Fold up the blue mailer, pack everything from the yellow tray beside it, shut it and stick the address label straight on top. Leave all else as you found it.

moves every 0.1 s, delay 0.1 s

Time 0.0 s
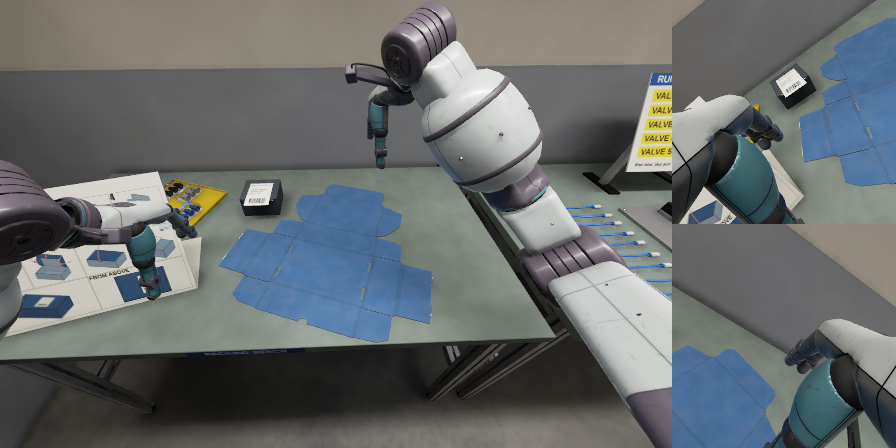C544 R525572393500600501500499600119t521486652i530630654m506630655e600588313 L421597326500600499500499400119t521514652i530370654m506370654e347602234

hold
Li499500500m500502500
Li497500500m500524498
Li494500500m500554482
Li493500499m502567454
Lm503549448
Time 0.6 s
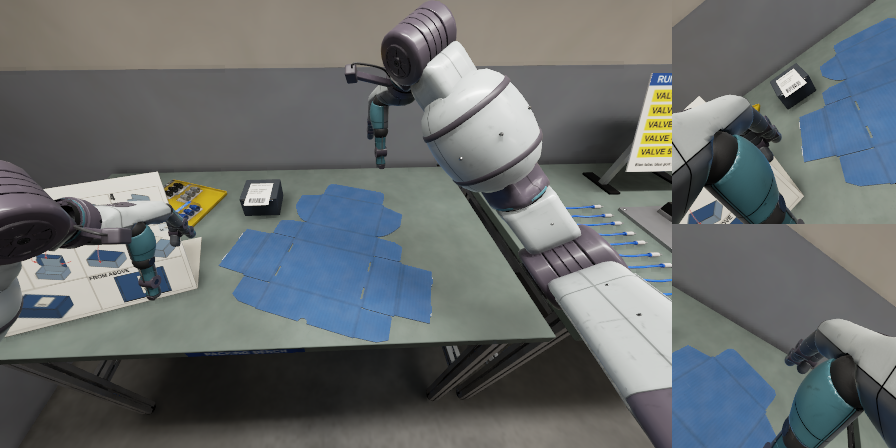C544 R525572393500600501500499600119t521486652i530630654m506630655e600588313 L421597326500600499500499400096t521514652i524372653m506423636e347602234

Lm502522462
hold
Lm500502492
Lm500501494
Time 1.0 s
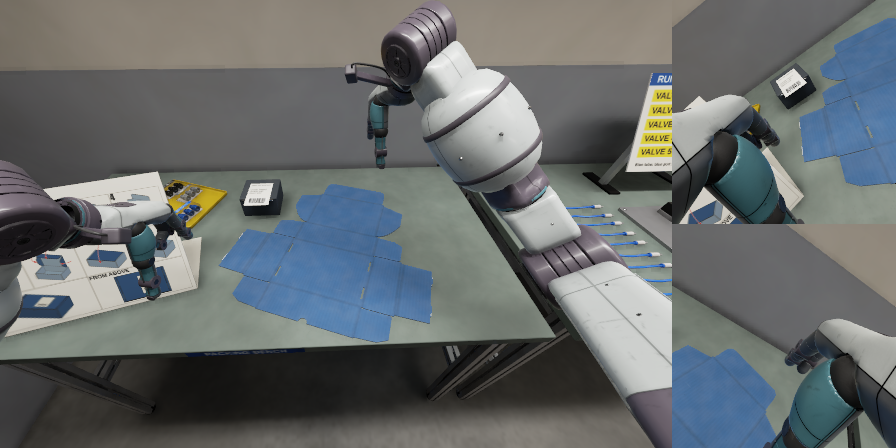C544 R525572393500600501500499600119t521486652i530630654m506630655e600588313 L421597326500600499500499400083t521514652i522374654m508445598e347602234

Ri499500500m500498500
Ri497500500m500476498
Ri494500500m501446482
Ri493500499m502433454
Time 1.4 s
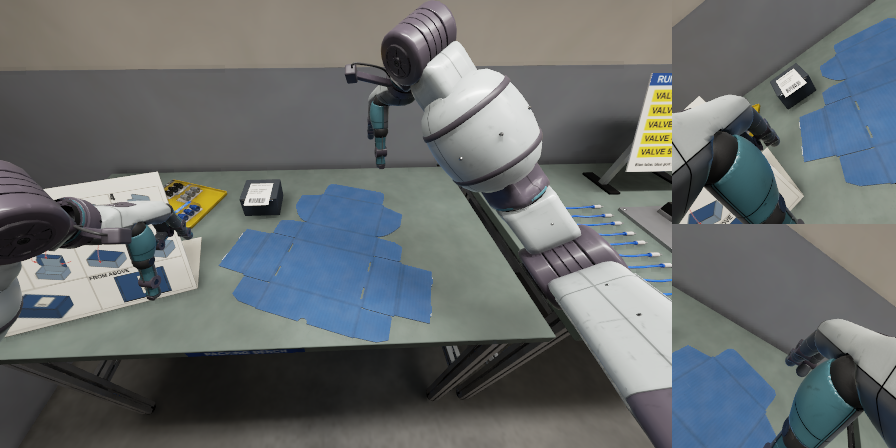C544 R525572393500600501500499600116t521486652i528629654m506616654e600588313 L421597326500600499500499400083t521514652i522375654m508446593e347602234

Rm502450448
Rm502478462
hold
Rm501498492
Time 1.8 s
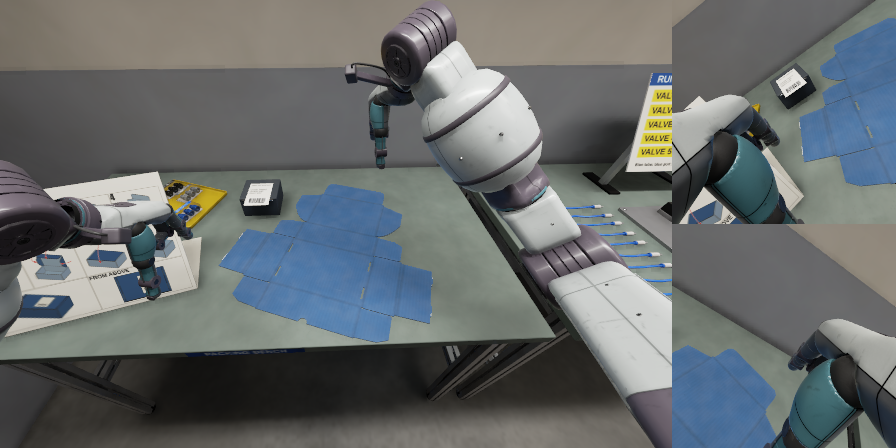C544 R525572393500600501500499600084t521486652i522626654m508555600e600588313 L421597326500600499500499400083t521514652i522375654m508446593e347602234

Ri499499500m500500494 Li499501500
R500501500t500503501i499496500 L500501500t500497501i499504500
R500502500t500507501i500493500m500500498 L500502500t500493501i500507500
R500502500t500510501i500493499 L500502500t500490501i500507499
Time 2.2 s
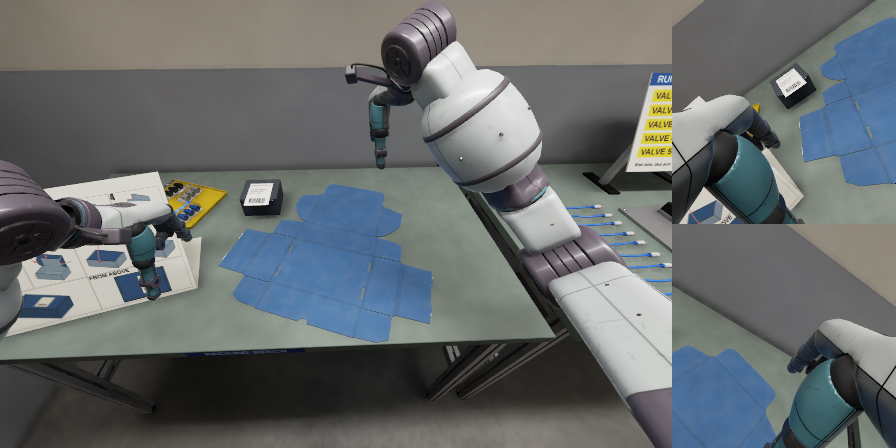C544 R525572393500600501500499600079t522488652i521619656m508555593e600588313 L421598326500600499500499400079t522512652i521381656m508446593e347602234

R500501500t500511501i500493499 Lt500489501i500507499
Rt500510500i500493499 Lt500490500i500507499
Rt500511500i500492500 Lt500489500i500508500
Rt500511500i500490496 Lt500489500i500510496
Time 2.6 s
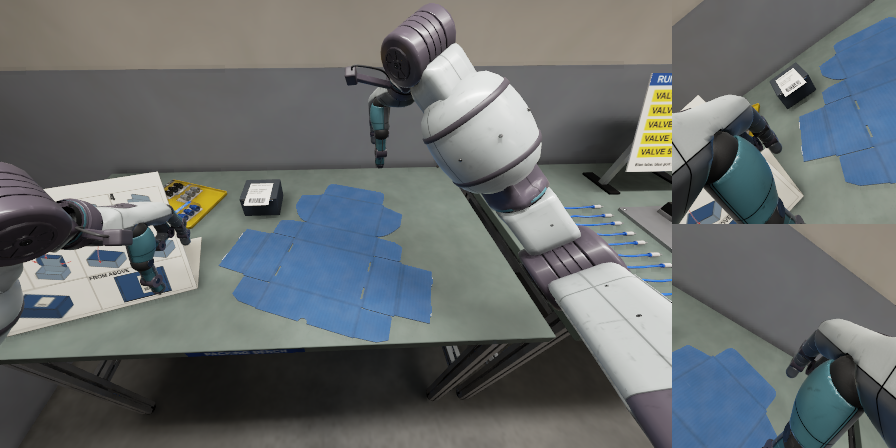C544 R525573393500600501500499600058t522503653i522609655m509554593e600588313 L421598326500600499500499400058t522497653i522391655m508446593e347602234

Rt500510499i501489491 Lt500490499i501511491
Rt500510493i502490485 Lt500490493i502510485
Rt502511486i503491484 Lt501489486i502509484
Rt502510483i502491490 Lt502490483i502509490
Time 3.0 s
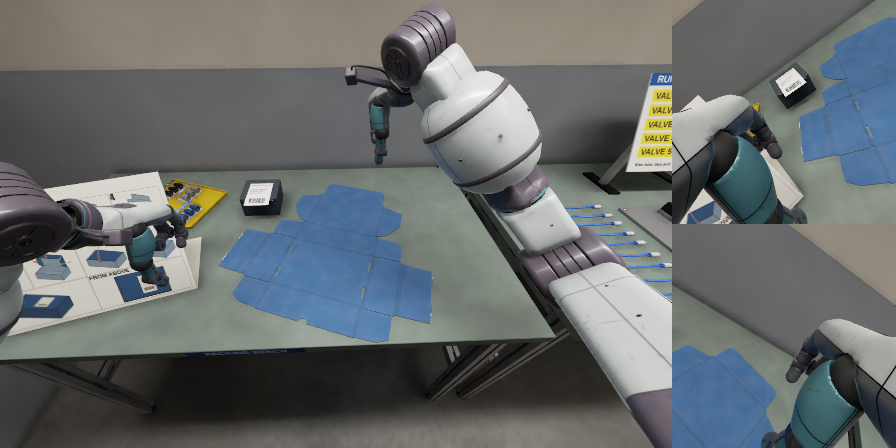C544 R525573393500600501500499600039t522515650i523596643m509554593e600588313 L421598326500600499500499400039t522485650i523404642m508446593e347602234

Rt502506487i501495496 Lt502494487i501505496
Rt500506492i500497499 Lt501494492i501503499 B499497502
Rt500504497i500496500 Li500504500 B497493504
B495488505
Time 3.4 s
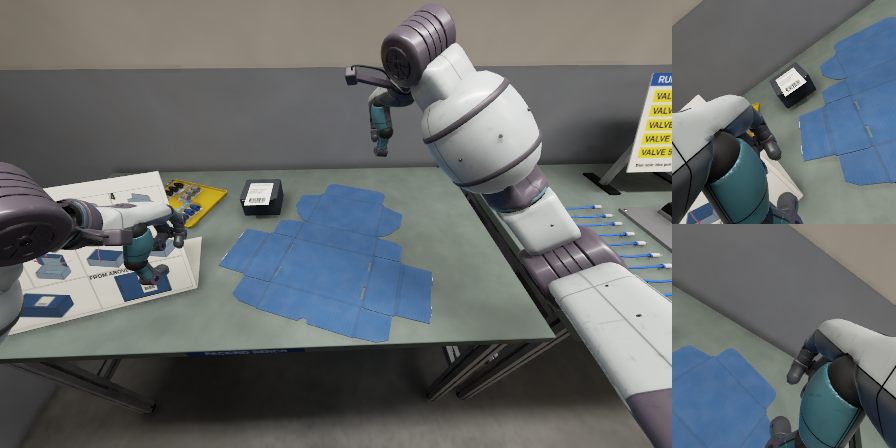C544 R526573393500600501500499600026t524525634i525589635m509554593e601588313 L421598326500600499500499400026t524475634i525411635m508446593e347602234

Rt500502500 Lt500498500i500503500 B493484507
Lt500497500 B491481509
Ri500499499 Lt500499500i500501499 B490478511
Rt500502499i500497499m500500499 Lt500497499i500503498m500500498 B489474512
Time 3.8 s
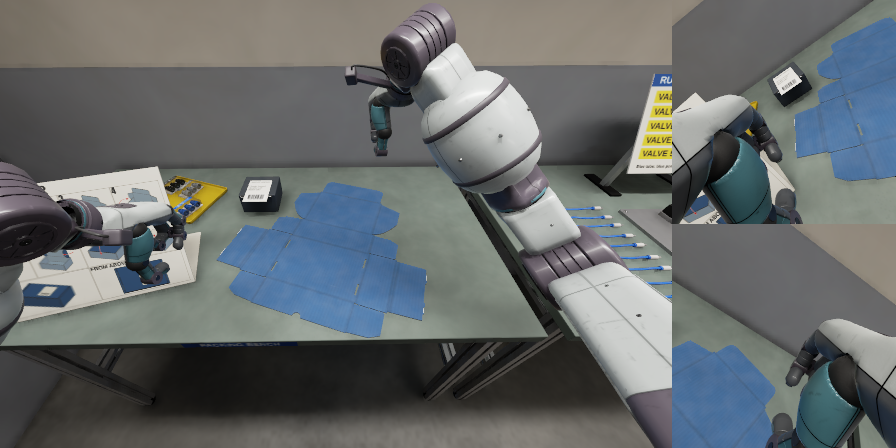C544 R525573393500600501500499600022t524527634i525586636m509554593e600588313 L421598326500600499500499400021t524472633i525414635m508446593e346602235

Rt500501500i500500499m499500500 Lt500498500i500500499m500499500 B488471514
Rm499500500 Li500501500 B487469515
Rt500502500i500502500m500500501 Li500498501m500500501 B486467516
Li500499501 B485465517
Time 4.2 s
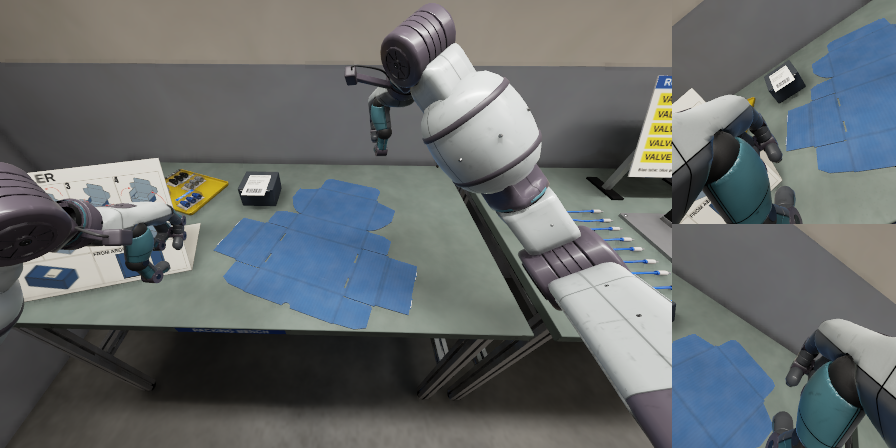C544 R525573393500600501500499600021t524529634i525585635m508554593e599588313 L421598326500600499500499400019t524470633i525415635m508445593e345602235

B484464518
B484463518
B484462518
B484461518
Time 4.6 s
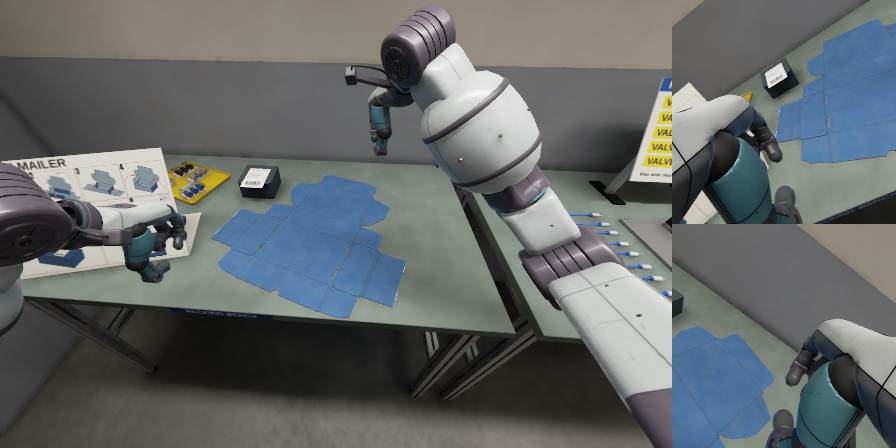C544 R525573393500600501500499600019t524531633i525586635m508554593e599588313 L421598326500600499500499400019t524470633i525414635m508446593e345602236

B484462519
B484463518
B485464517
B485465517
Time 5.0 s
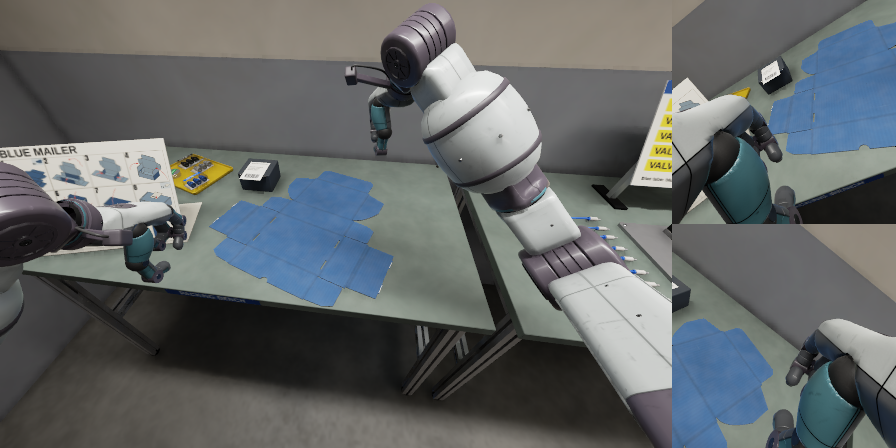C544 R525573393500600501500499600019t524531633i525586635m508554593e599588313 L421598326500600499500499400019t524470633i525414635m508446593e345602236

B486467516
B487469515
B488472513
B489476512
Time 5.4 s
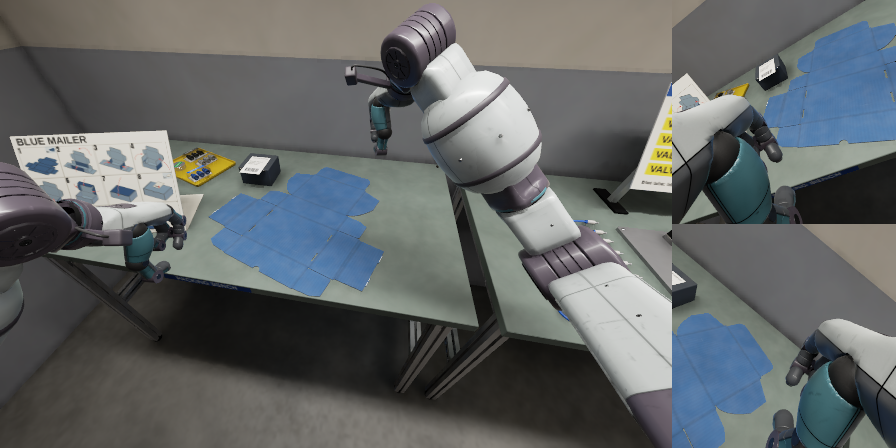C544 R525573393500600501500499600019t524531633i525586635m508554593e599588313 L420598326500600499500499400019t524470633i525414635m508446593e345602235

B491479510
B492482509
B494486507
B496490505
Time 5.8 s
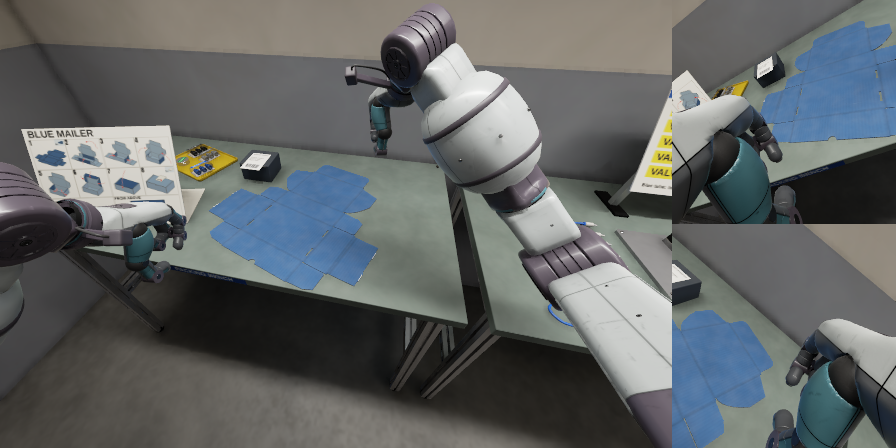C544 R525573393500600501500499600019t524531633i525586635m508554593e600588313 L420598326500600499500499400019t524470633i525414635m508446593e346602234

B497493503
hold
hold
hold
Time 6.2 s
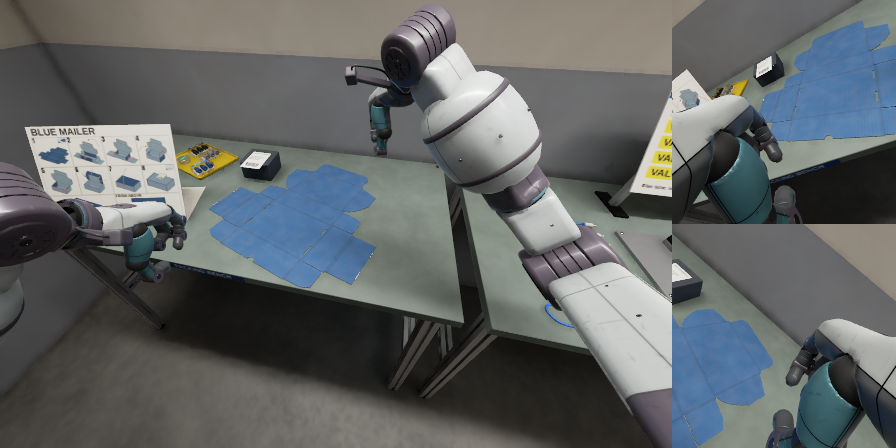C544 R525573393500600501500499600019t524531633i525586635m508554593e600588313 L421598326500600499500499400019t524470633i525414635m508446593e347602234

hold
hold
hold
hold
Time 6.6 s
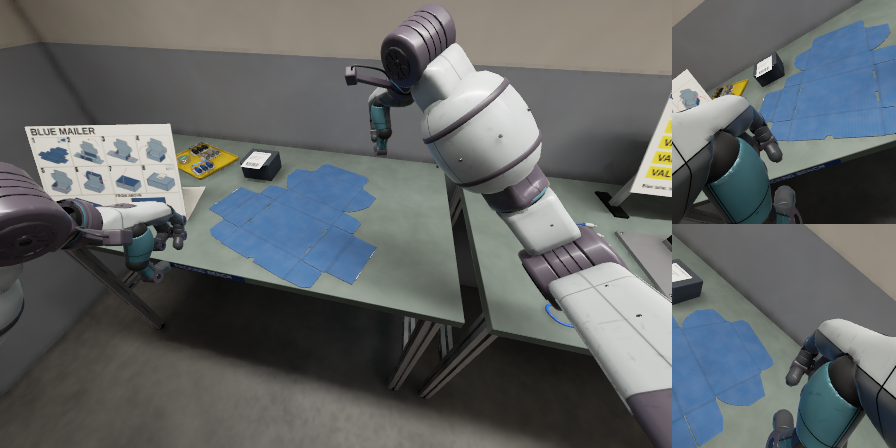C544 R525573393500600501500499600019t524531633i525586635m508554593e600588313 L421598326500600499500499400019t524470633i525414635m508446593e347602234

R498502500501499500500
R492508499502497499500e504501498
R485517496504494498500e508501495
R478525493506490497500e512502492
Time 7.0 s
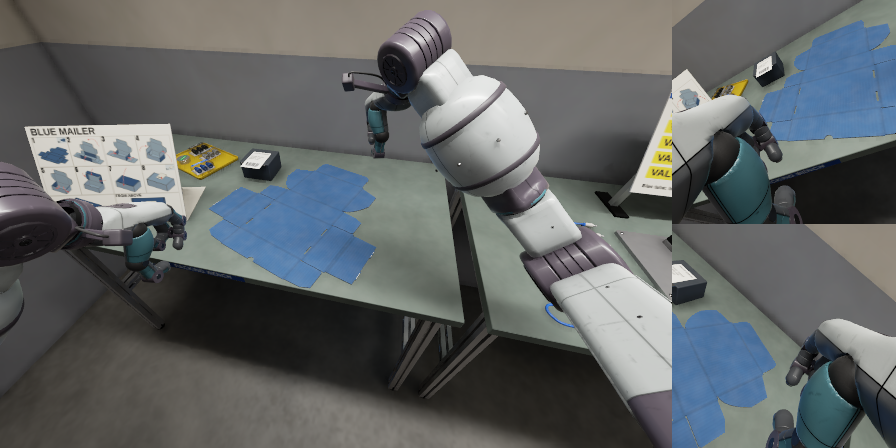C544 R523575393501600503497497600019t524531633i525586635m508554593e601588312 L421598326500600499500499400019t524470633i525414635m508446593e347602234

R471534488506487497500e516504490
R466544481506484498500e519505488
R463553472506481499500e522506485
R463558463504479500500e523506482
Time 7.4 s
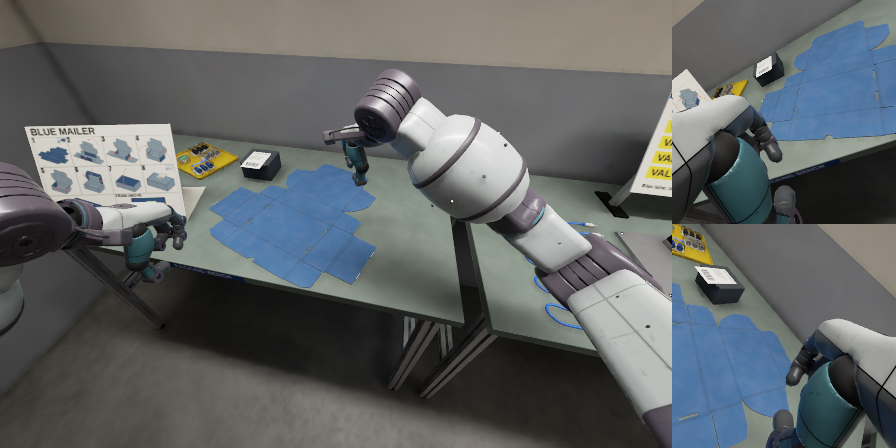C544 R508594385504599514472487595019t524531633i525586635m508554593e610590307 L421598326500600499500499400019t524470633i525414635m508446593e347602234

R464561454502479502500e523505481
R468560448500479503500e523504481
R474557444498480504500e522504482
R479549445496483505500e520503483
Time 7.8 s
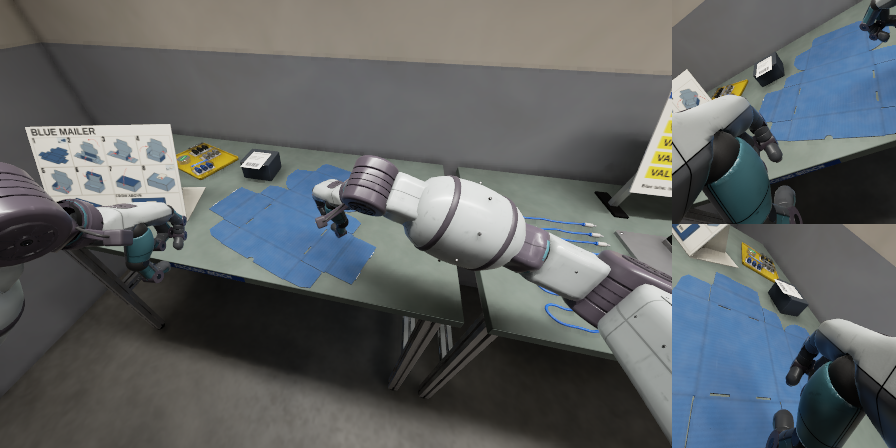C544 R494620364498599516445485582019t524531633i525586635m508554593e618592300 L421598326500600499500499400019t524470633i525414635m508446593e347602234

R485539451496486505500e516502486
R490527462496490504500e512500490
R495517476496494503500e508500493
R497507490498497502500e504499497
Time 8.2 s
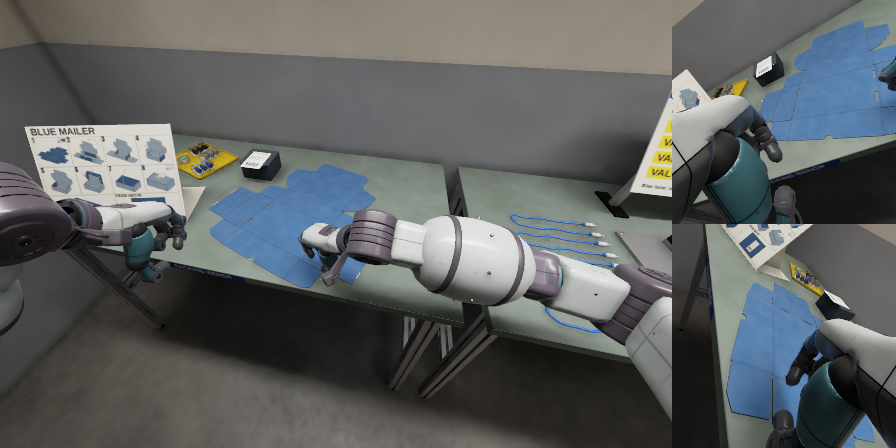C544 R488633348491599511434486573019t524531633i525586635m508554593e623592296 L421598326500600499500499400019t524470633i525414635m508446593e347602234

R499503497e501500499
hold
hold
L500500500
L500501501499501500500
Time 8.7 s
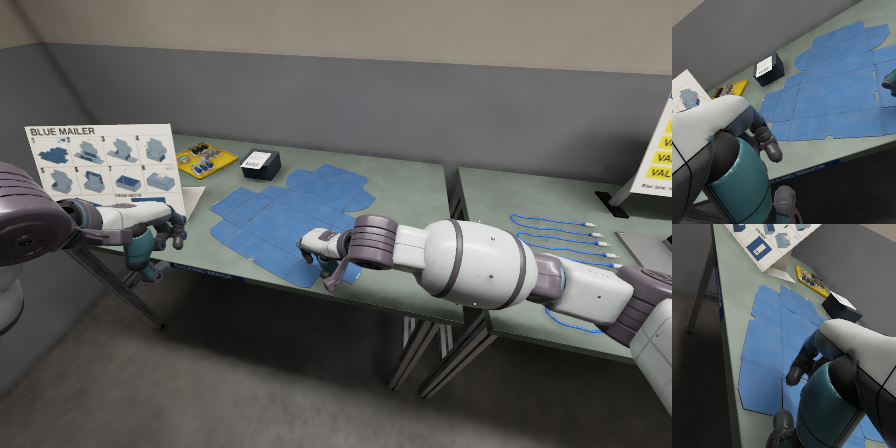C544 R488633347490599510433486573019t524531633i525586635m508554593e624592295 L421598326500600499500499400019t524470633i525414635m508446593e347602234

L500504504498503500500
L499506507497505501500
L499509510496507501500e503502508
L500512513494509500500e505504511
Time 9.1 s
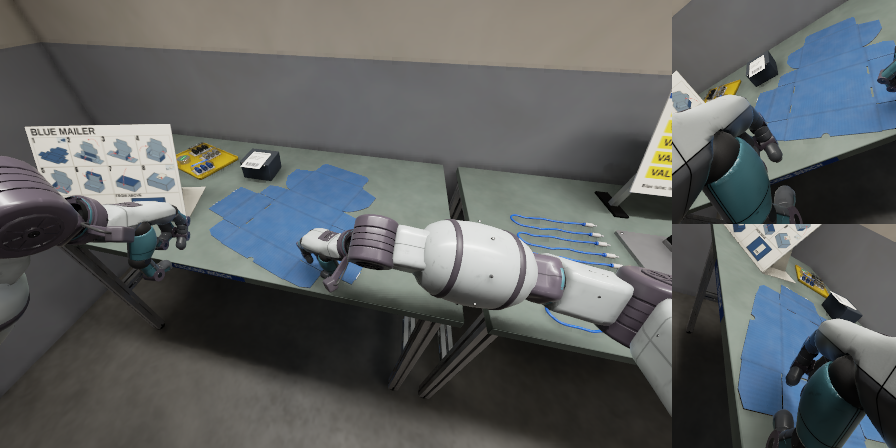C544 R488633347490599510433486573019t524531633i525586635m508554593e624592295 L420600328499600496494496400019t524470633i525414635m508446593e347601235

L500514516493511500500e505502514
L500516519493514500500
L501518521493516500500
L501519522493517499500
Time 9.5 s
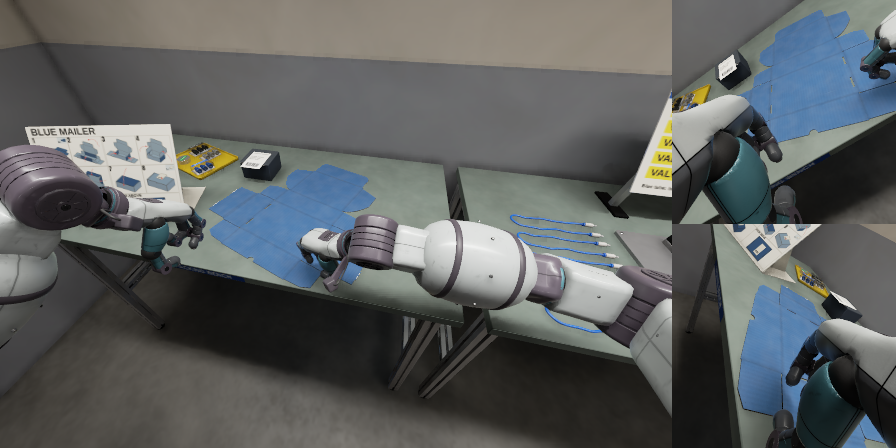C544 R488633347490599510433486573019t524531633i525586635m508554593e624592295 L420607335497599485476485404019t524470633i525414635m508446593e349602241

L500520524493519498500e506499521
L500521526493521497500e506497523
L500520528494521496500e506495524
L501520530495521495500e507494525
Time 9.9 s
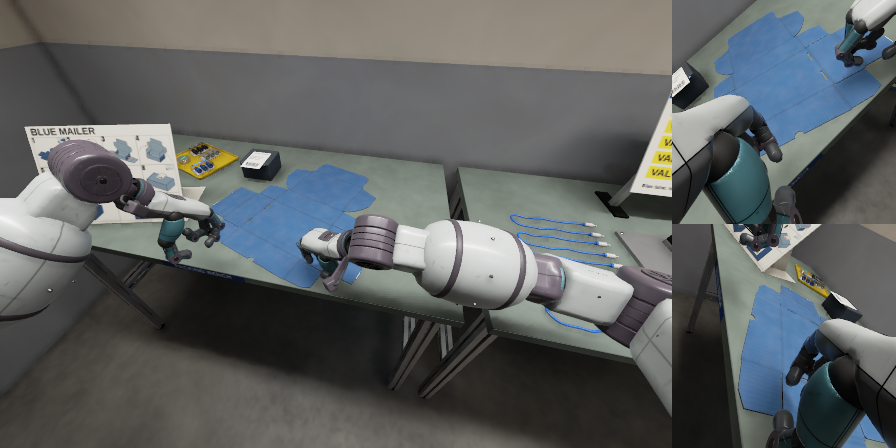C544 R488633347490599510433486573019t524531633i525586635m508554593e624592295 L420615345494597475448476418019t524470633i525414635m508446593e351602251

L500520530496522494500e507493526
L499519531498521493500e507492525
L498518532500520492500e507491525
L497517532501519491500e507489526
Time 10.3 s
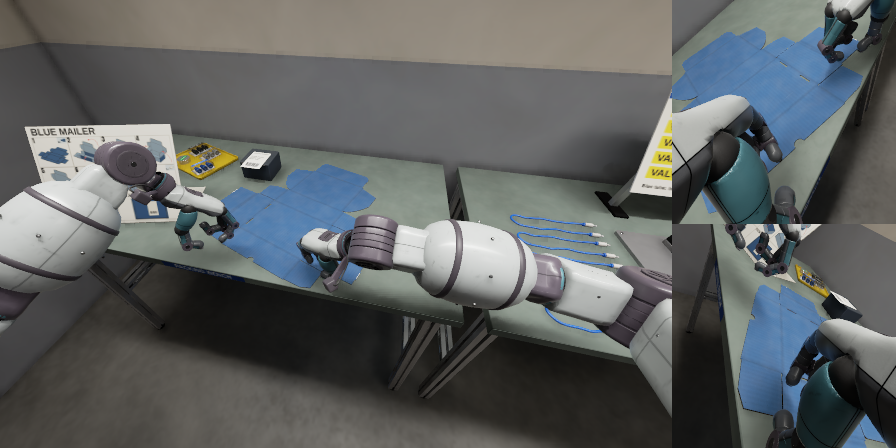C544 R488633347490599510433486573019t524531633i525586635m508554593e624592295 L420625360494596472420479444019t524470633i525414635m508446593e356598266

L496516533502518491500e507487525
L494513533504516492500e507486525
L493511533506515492500e507485523
L491510531506513492500e506485522
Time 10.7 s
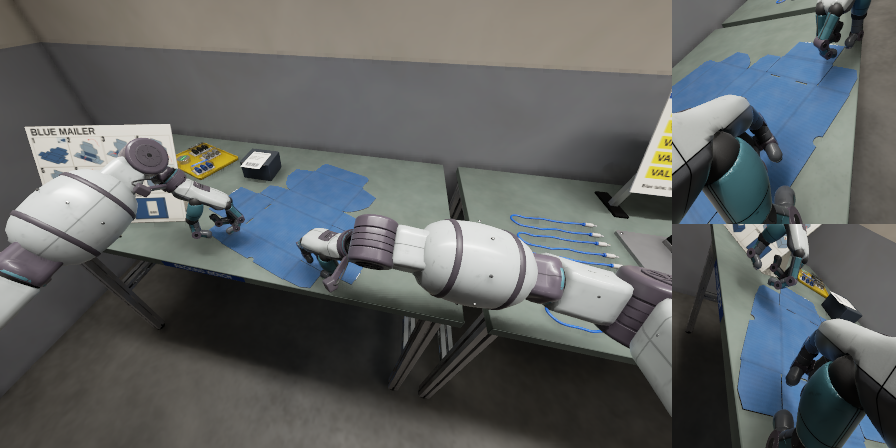C544 R488633347490599510433486573019t524531633i525586635m508554593e624592295 L419631373500597476407491464019t524470633i525414635m508446593e358593274

L489506531507511493500e506484520
L488506529508509494500e505484518
L488503528509508494500e505484517
L487502526508506495500e505485515
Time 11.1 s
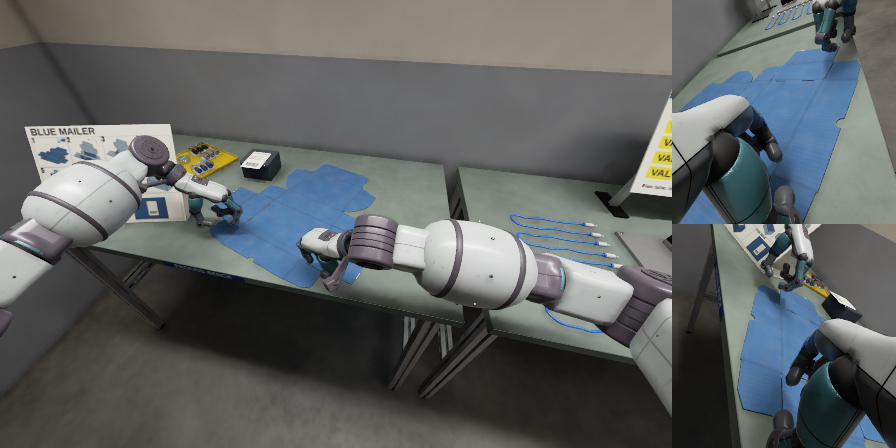C544 R488633347490599510433486573019t524531633i525586635m508554593e624592295 L414634387507599486402504479019t524470633i525414635m508446593e362586284

L487500524508505497500e504486513
L487498521508504498500e503488511
L488498517507503498500e502490508
L490498514506502498500e502491506
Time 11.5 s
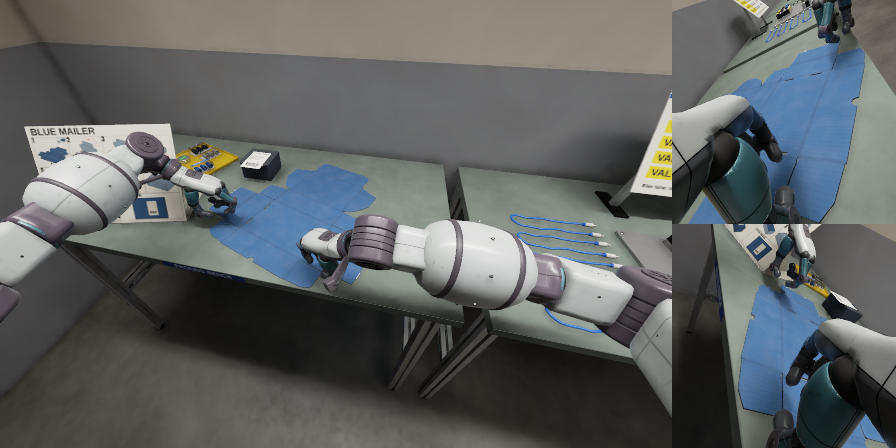C544 R488633347490599510433486573019t524531633i525586635m508554593e624592295 L409634397512599496401512488019t524470633i525414635m508446593e364580290

L493499510504501499500e502493505
L495499507503501500500e501496503
Le500498501
hold
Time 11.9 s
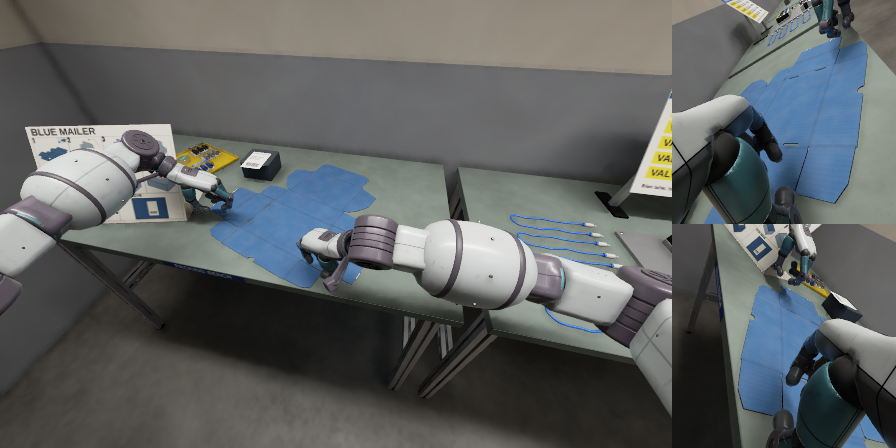C544 R488633347490599510433486573019t524531633i525586635m508554593e624592295 L406633402514599501401514490019t524470633i525414635m508446593e365577293

hold
hold
hold
R500506501 L500506500
R500512501 L500512500
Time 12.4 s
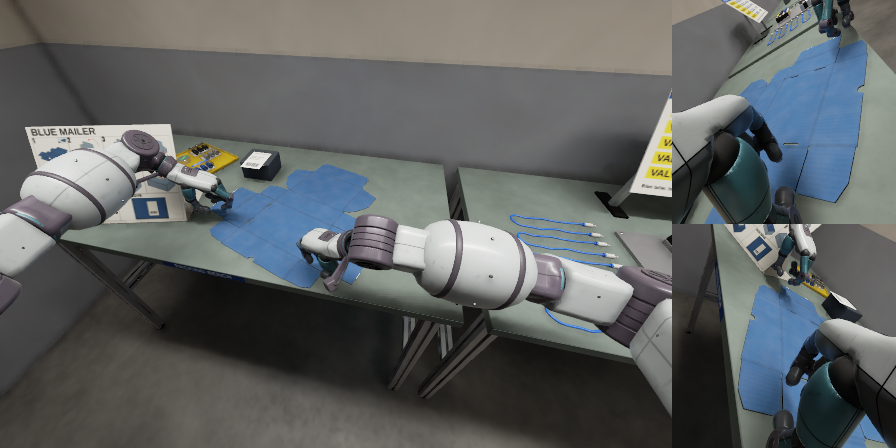C544 R488633347490599510433486573019t524531633i525586635m508554593e624592295 L406633402514599501401514490019t524470633i525414635m508446593e365577293

R499515501 L500516501
R499514502 L500514501500499500500
R499514502500499500500 L500514500
R499513501 L500513499
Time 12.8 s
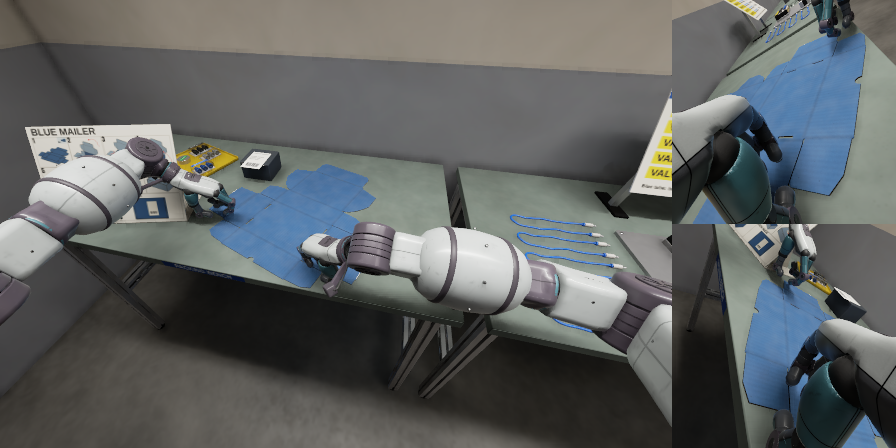C544 R488639347490599510433486573019t524531633i525586635m508554593e623595294 L406639402514599501401514490019t524470633i525414635m508446593e366580293

R500508500 L500509500
hold
hold
hold
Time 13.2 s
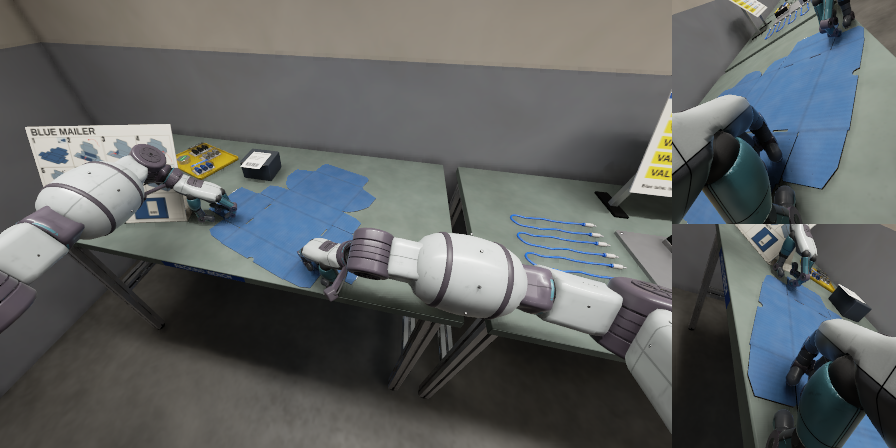C544 R488643348490599510432486572019t524531633i525586635m508554593e623597293 L406643402514599501402514490019t524470633i525414635m508446593e367581293

hold
R500501500 L500501500
L500502500
R500501500 L500502500
R499501500 L501502500
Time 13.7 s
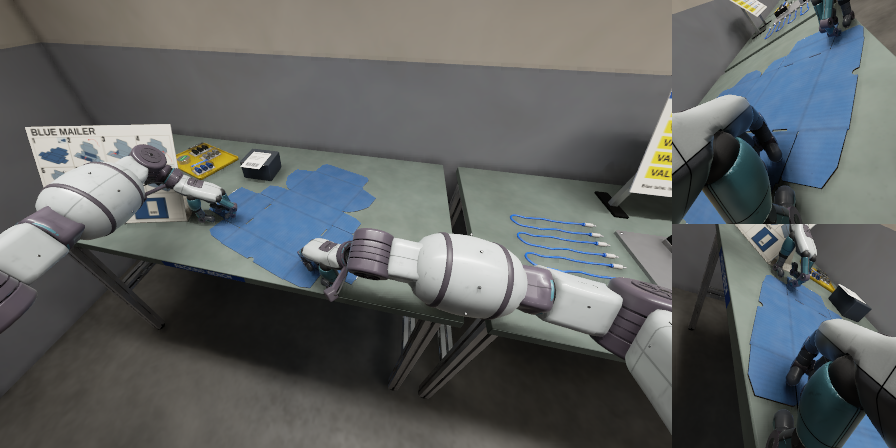C544 R488643348490599510432486572019t524531633i525586635m508554593e623597293 L406644402514599501402514489019t524470633i525414635m508446593e367582293

R499502500 L501502500
R500502500
L500501500
hold
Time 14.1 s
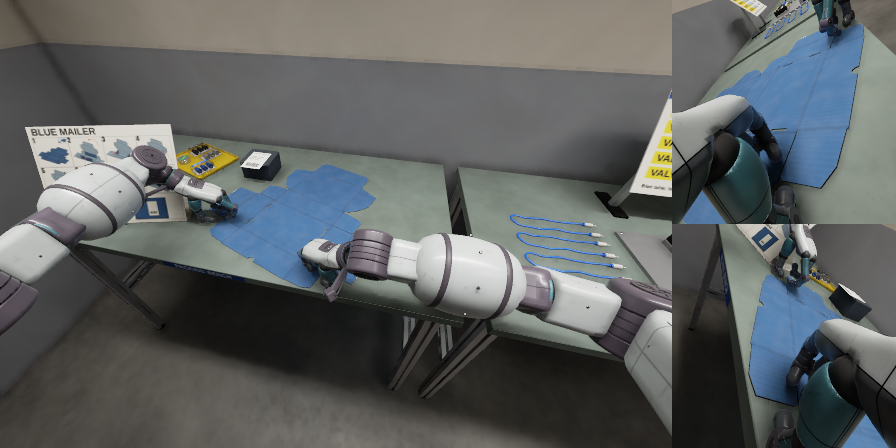C544 R488644348490599510432486572019t524531633i525586635m508554593e623597293 L406644402514599501402514489019t524470633i525414635m508446593e367582293

R500501501
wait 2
Rt500500501
L500501500
L500502500
R500502500t500499501 L500503501
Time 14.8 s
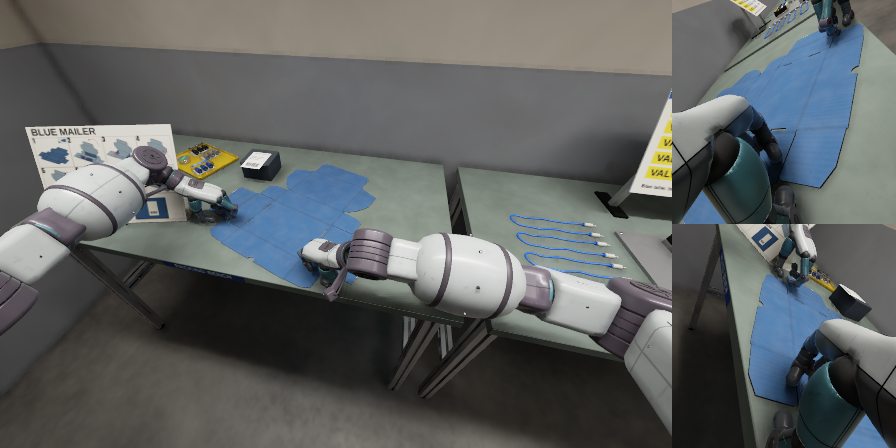C544 R488643348490599510432486572019t524531633i525586635m508554593e623597293 L406645402514599501401514490019t524470633i525414635m508446593e367582293

hold
L501502500
hold
hold
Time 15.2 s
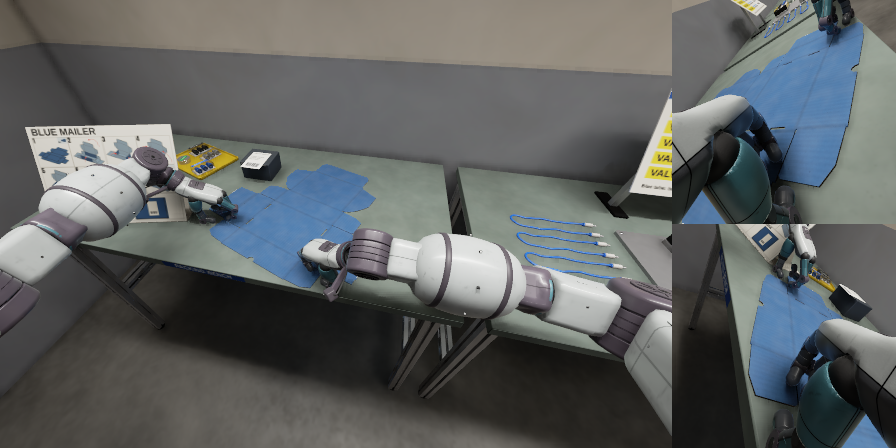C544 R488643348490599510432486572018t524531633i525586635m508554593e623597293 L406645402514599501401514489019t524470633i525414635m508446593e368583293

Lt501499500
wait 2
R498501501 L501501499
R497501502500500500500 L503501499
R496501503 L503501498t501500501
R496501503 L503501498t500500501
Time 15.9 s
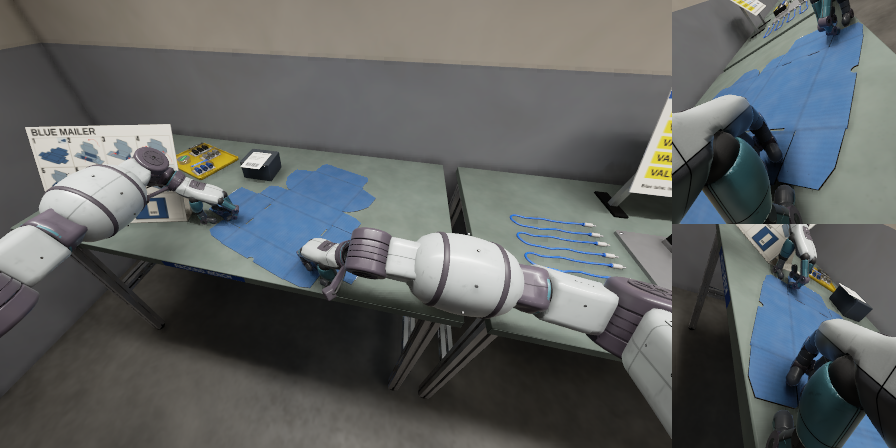C544 R487643348491599510432486572019t524530633i525586635m508554593e622597294 L407645401513599501401513490018t524469633i525414635m508446593e367583293

R496500503 L503501498
R496500502 L504501498
R497501502 L504501498
R497501503 L503501498
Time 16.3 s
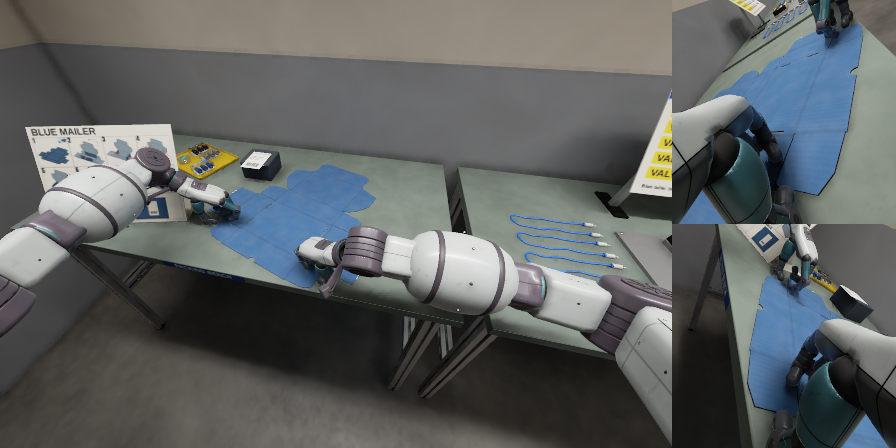C544 R485643349491599510432486572019t524530634i525586635m508554593e621598295 L409645400513599501401513490019t524469633i525414635m508446593e367583292

R496500503 L503501498
R500500500 L500500501500500500500
Rt501502499 L499501501t503499500
hold
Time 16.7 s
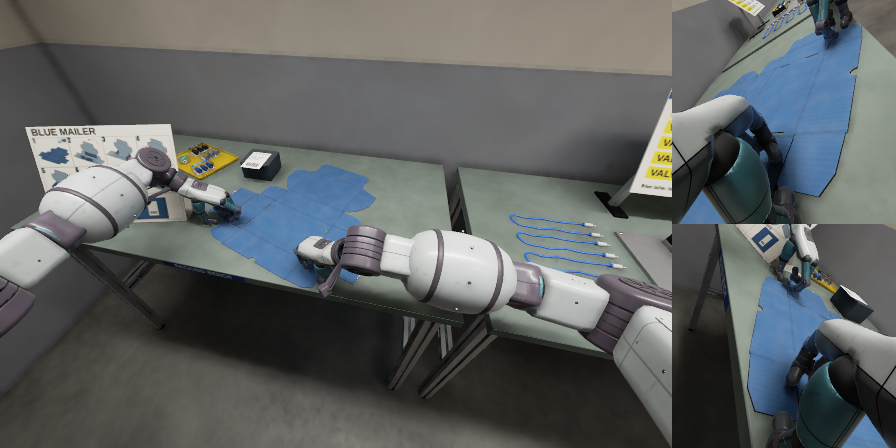C544 R485643349491599510432486572020t524530634i525586635m508554593e620598295 L409645400513599501401513490019t524470634i525414635m508446593e367583292

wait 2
Rt501502499
R499501501 L501501500t501499499
L502501499
R503500500500499500500t500503499 L504501496500499500500
R509501500500498500500 L507501493500497500500
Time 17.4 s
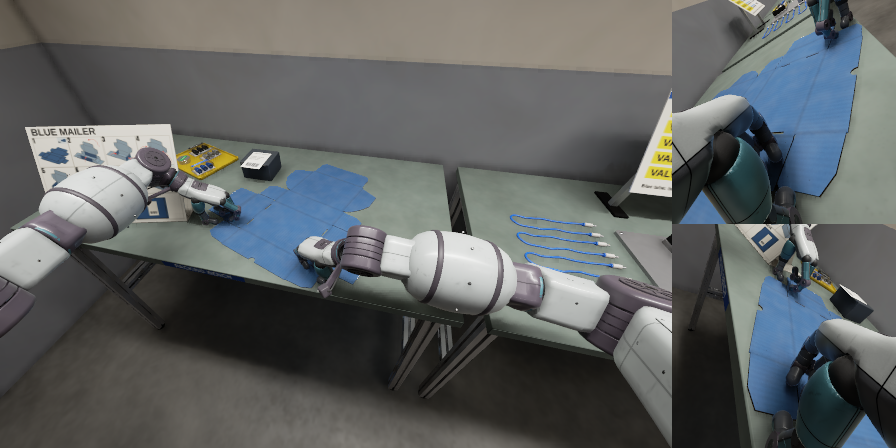C544 R485643349490599510432486572020t524529633i525586635m508554593e621597294 L409645400513599502401513490020t523470634i525414635m508446593e366583291

R516501500500496500500 L511500489500496500500
R521501500500495500500t500503499 L515500484500495499500
R525501500500494500500 L517500481500494499500t503498499
R527502500500493500500t501504499 L519499480500493499500
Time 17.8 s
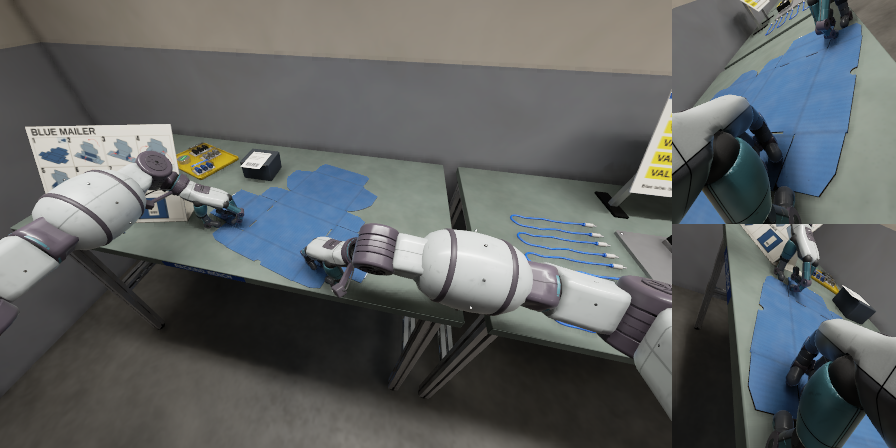C544 R493643349490599509428487568020t524530633i525586635m508554593e629593290 L414645395513599502402513483019t523470633i525414635m508446593e360584284

R528502501499493501500 L520500479500492499500
R529502501499493501500t501503500 L521500479500492499500
R529503501500493500500 L522500479500493499500
R528503501500493500500 L523499479500493499500
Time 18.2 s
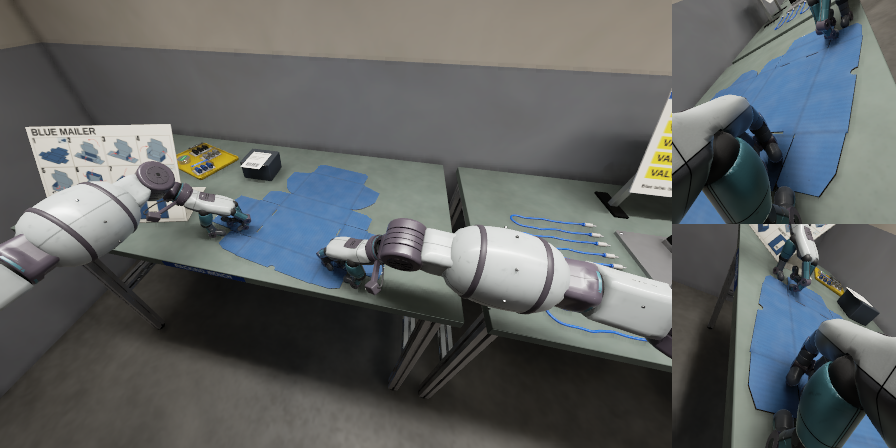C544 R505644349489599508421486559019t524531633i525586635m508554593e639585284 L421645386512599503405513473019t524470633i525414635m508446593e354585275

R528503501499493500500 L523499478500493499500t503497499
R528503502499493501500 L524501478500493499500
R527504502500493501500 L524501479500492499500
R527504503500493500500 L524500479500492499500
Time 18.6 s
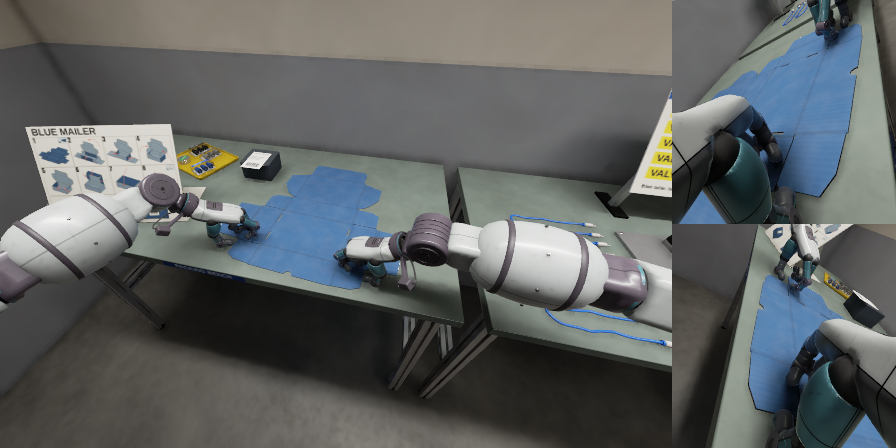C544 R516644349489599507415487552019t524531633i525586635m508554593e645579280 L429645378512599504407513464020t524470634i525414635m508446593e350584269

R527504503500493500500 L525500479500493499500t504496498
R527504503499493501500t500503501 L526500480501493500500
R526504503499493501500 L526500480500493500500
R526504503500493501500 L526500479500492499500t504495498
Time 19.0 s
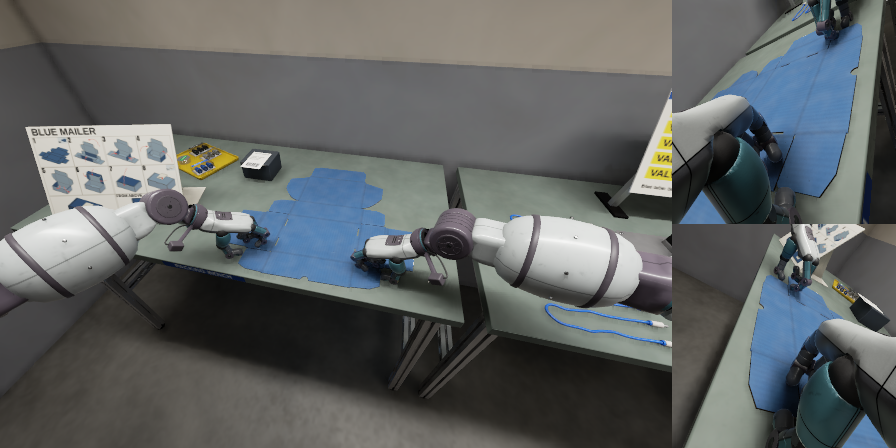C544 R527644350488599506410487542019t524531632i525586635m508554593e651573275 L438645370511599506412513454020t524470634i525414635m508446593e347583264

R526504503500493501500t501502501 L527500480500492499500
R525504503500493500500 L527499480500493499500
R523504503500493500500t501502501 L526499481500493499500
R520504503499494501500 L524500483500493499500t504495498
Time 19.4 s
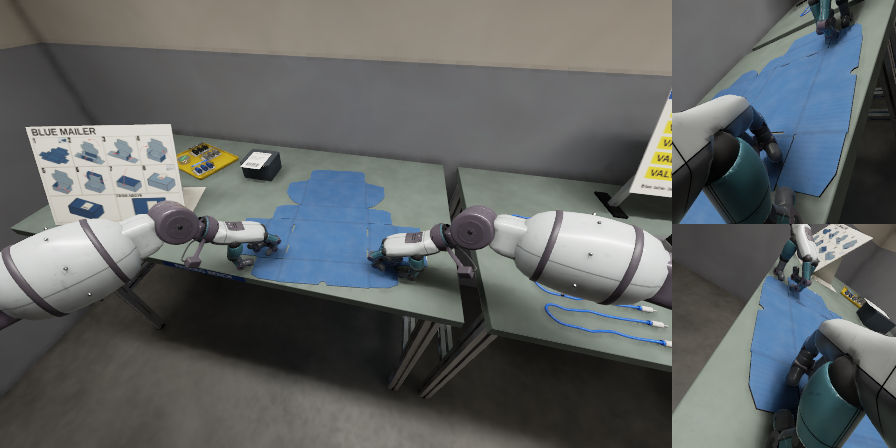C544 R540644351488599505406487531019t524531633i525586635m508554593e655570270 L449645360510599507418513444020t524470633i525414635m508446593e345583260

R516504502499495501500 L520500487500495500500t504494498
R511504501 L515500491501497500500
R505504501500498500500 L510500495
L505500499500499499500
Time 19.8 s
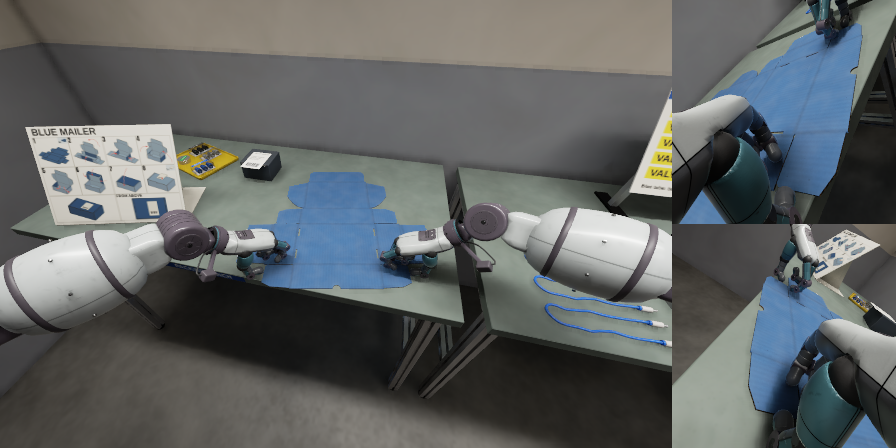C544 R546644352487599503404487526019t524531633i525586635m508554593e656570268 L455645355510599508421513440019t524470633i525414635m508446593e345584259

R498504500500500501500
Rt502503501
R499503500 L504499500500499500500
R498500500 L504496500t504494498
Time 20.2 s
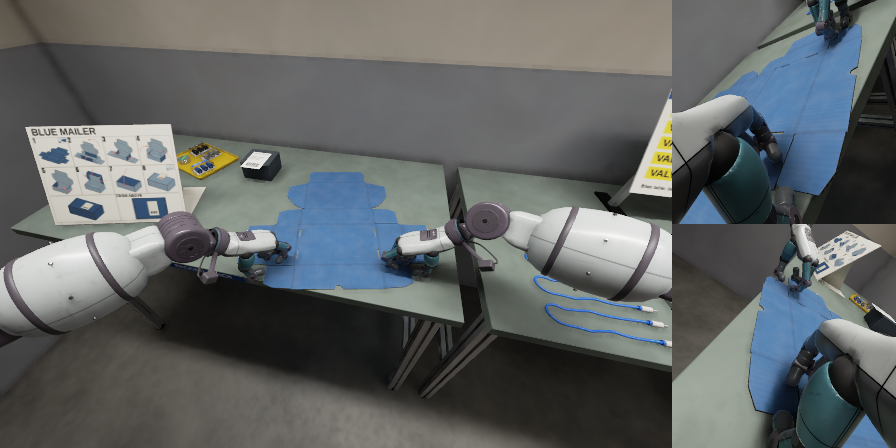C544 R547644352487599503404487525019t524530634i525586635m508554593e656570268 L455645355510599508422513439019t524470633i525414635m508446593e345584259

R497496500t502503500 L505492501
R496492499 L506488501
R495488499t502506497 L506486500t503494499
R492485499t502508497 L508484499
